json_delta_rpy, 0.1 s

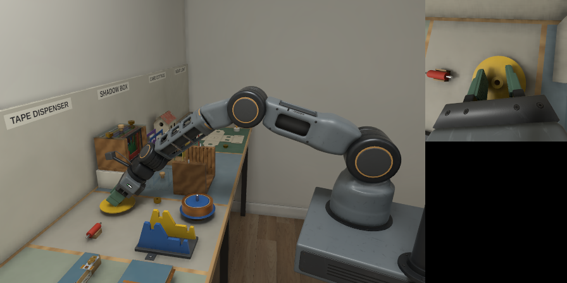R 753 163 892, 60 36 -71, 51 -86 -1, 34. Base. Camera 110 750 1361, 42 -85 -33, -90 -45 0

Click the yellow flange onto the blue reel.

{"arm": {"grip": 0.02}}
